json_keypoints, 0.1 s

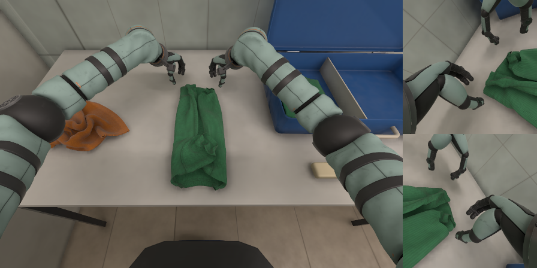R 698 -56 75, 2 8 -100, 90 44 5, 42, tips 13 12 105, 18 67 105, 4 67 105. L 713 85 74, 2 -8 -100, -90 43 -5, 42, tips 13 -12 104, 18 -66 105, 3 -67 105. Base. Head 0 44. Camera 187 0 496, 55 0 -84, 0 -100 0
{"right": {"points": [695.5, -65.5, 194.6, 670.1, -69.6, 73.4, 725.4, -42.3, 76.6], "thumb": [12.7, 12.4, 104.7], "index": [17.5, 66.9, 105.3], "middle": [3.6, 66.6, 105.4]}, "left": {"points": [711.3, 94.8, 193.3, 685.5, 98.2, 72.1, 741.1, 71.4, 75.3], "thumb": [12.7, -12.1, 104.3], "index": [17.9, -66.3, 105.2], "middle": [3.1, -66.8, 105.0]}, "base": [0.0, 0.0, 0.000], "head": [-0.002, 0.769]}

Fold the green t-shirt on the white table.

{"right": {"points": [707.5, -58.0, 180.1, 674.5, -56.4, 60.6, 731.3, -32.0, 61.3], "thumb": [12.8, 12.1, 104.7], "index": [17.5, 67.0, 105.2], "middle": [3.6, 66.7, 105.4]}, "left": {"points": [724.5, 85.5, 178.7, 691.1, 83.2, 59.4, 748.2, 59.4, 59.9], "thumb": [12.8, -11.9, 104.3], "index": [17.8, -66.4, 105.1]}, "base": [-0.1, 0.1, 0.000]}
